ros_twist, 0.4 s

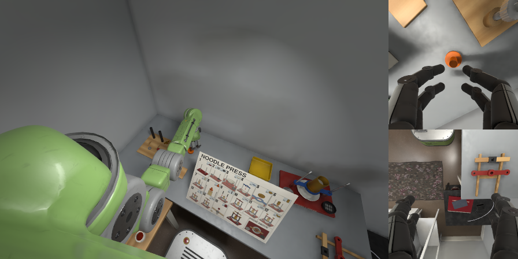R 206 -561 262, 0 0 -100, 100 1 0, 126, tips 18 -74 147, 18 74 147, -18 74 147, -18 -74 147. L 573 295 76, 0 0 -100, 60 80 0, 30, tips 18 23 146, 18 -23 146, -18 -23 146, -18 23 146. Base. Head 28 50. Camera 100 35 868, 56 30 -77, 47 -88 0

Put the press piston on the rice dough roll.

right_twist: {linear: {x: 0.000, y: 0.000, z: 0.000}, angular: {x: 0.00, y: 0.00, z: 0.00}}
right_gripper: {position: 0.126}
right_thumb: {thumb_x: 0.000, thumb_y: 0.000, thumb_z: 0.000}
right_index: {index_x: 0.000, index_y: 0.000, index_z: 0.000}
right_middle: {middle_x: 0.000, middle_y: 0.000, middle_z: 0.000}
right_ring: {ring_x: 0.000, ring_y: 0.000, ring_z: 0.000}
left_twist: {linear: {x: -0.002, y: -0.001, z: -0.070}, angular: {x: -0.01, y: 0.00, z: -0.01}}
left_gripper: {position: 0.027}
left_thumb: {thumb_x: 0.000, thumb_y: 0.003, thumb_z: 0.003}
left_index: {index_x: 0.000, index_y: -0.009, index_z: 0.003}
left_middle: {middle_x: 0.000, middle_y: -0.007, middle_z: 0.003}
left_ring: {ring_x: 0.000, ring_y: 0.006, ring_z: 0.004}
cmd_vel: {linear: {x: 0.000, y: 0.000}, angular: {z: 0.000}}
head: {pan: 0.00, tilt: 0.00}
